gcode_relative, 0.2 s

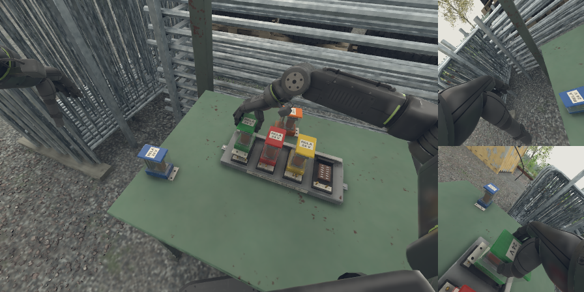R 537 -150 146, -5 4 -100, 50 87 1, 45, tips 13 10 105, 17 68 105, 3 68 105, -11 68 102, -23 67 91. L 496 279 298, 0 0 -100, -100 0 0, 81, tips 13 10 103, 18 -89 104, 3 -90 105, -11 -90 102, -24 -88 86. Base. Camera 131 -9 556, 64 -8 -77, -12 -99 0

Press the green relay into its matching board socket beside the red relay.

T1 G91 G1 X-0.1 Y0.5 Z-1.6 A-0.5 B0.2 C1.0 S30.4
